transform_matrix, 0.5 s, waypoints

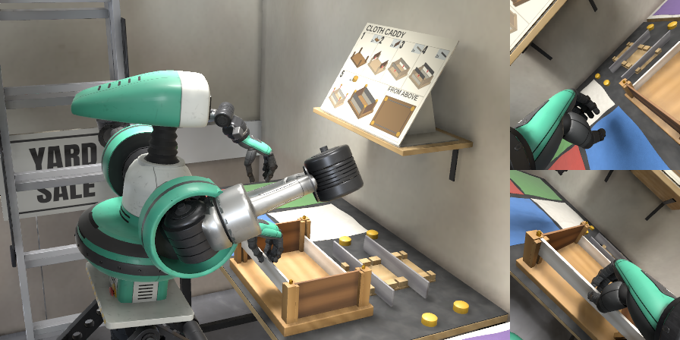R 317 45 923, 11 7 -99, 97 22 13, 0, tips 15 39 123, 20 55 125, 3 52 125, -12 49 121, -28 52 109. L 428 327 1028, 0 0 -100, -98 18 0, 30, tips 15 -25 125, 21 -70 126, 4 -70 125, -13 -69 121, -28 -72 109. Base. Camera -269 -1227 1660, 38 86 -34, 92 -40 2
right matrix: -0.230 0.967 0.113 0.317 0.972 0.223 0.069 0.045 0.041 0.126 -0.991 0.923; gripper: 0.000; thumb: 0.015 0.039 0.123; index: 0.020 0.055 0.125; middle: 0.003 0.052 0.125; ring: -0.012 0.049 0.121; little: -0.028 0.052 0.109
left matrix: -0.181 -0.983 -0.001 0.428 -0.983 0.181 0.005 0.327 -0.005 0.002 -1.000 1.028; gripper: 0.030; thumb: 0.015 -0.025 0.125; index: 0.021 -0.070 0.126; middle: 0.004 -0.070 0.125; ring: -0.013 -0.069 0.121; little: -0.028 -0.072 0.109
base: 0.000 0.000 0.000

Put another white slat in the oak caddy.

right matrix: -0.229 0.967 0.114 0.318 0.973 0.222 0.069 0.045 0.042 0.126 -0.991 0.911; thumb: 0.014 0.072 0.106; index: 0.020 0.031 0.112; middle: 0.005 0.042 0.119; ring: -0.011 0.045 0.119
left matrix: -0.181 -0.983 -0.001 0.428 -0.983 0.181 0.005 0.327 -0.004 0.002 -1.000 1.028; ring: -0.012 -0.069 0.121; little: -0.028 -0.071 0.109
